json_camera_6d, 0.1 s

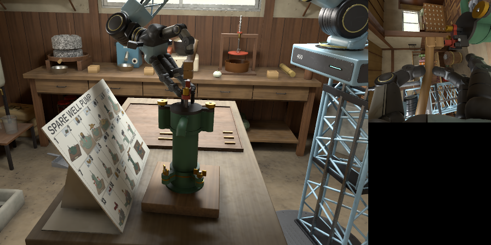R 16 -178 844, 77 43 -47, -18 85 49, 14, tips 0 -21 158, 30 95 177, 0 16 161, -30 94 177. Base. Camera 1392, 2 -93 -37
{"arm": {"position": [0.016, -0.178, 0.844], "rotation": [-0.618, 0.293, -0.730, -0.178, 0.851, 0.493], "gripper": 0.014, "thumb": [0.000, -0.021, 0.158], "index": [0.030, 0.095, 0.177], "middle": [0.000, 0.016, 0.161], "ring": [-0.030, 0.094, 0.177]}, "base": [0.000, 0.000, 0.000]}

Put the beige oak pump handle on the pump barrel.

{"arm": {"position": [0.015, -0.173, 0.844], "rotation": [-0.614, 0.289, -0.735, -0.183, 0.854, 0.488], "gripper": 0.000, "thumb": [0.000, -0.015, 0.155], "index": [0.030, 0.094, 0.177], "middle": [0.000, 0.007, 0.155], "ring": [-0.030, 0.094, 0.177]}, "base": [0.000, 0.000, 0.000]}
